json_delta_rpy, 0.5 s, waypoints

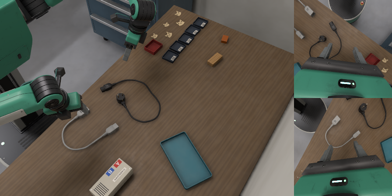R 563 24 187, -10 26 -96, 65 75 13, 70. L 492 367 164, -24 -25 -94, -49 87 -11, 70. Camera 1114 -191 1011, -40 42 -82, 76 65 -4

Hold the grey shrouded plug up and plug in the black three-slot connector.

{"right": {"position": {"x": -58.3, "y": 34.1, "z": -77.2}, "rotation": {"roll": 7.7, "pitch": 11.6, "yaw": -30.7}}, "left": {"position": {"x": -23.5, "y": -66.5, "z": -67.5}, "rotation": {"roll": -7.1, "pitch": 15.3, "yaw": 22.4}}}
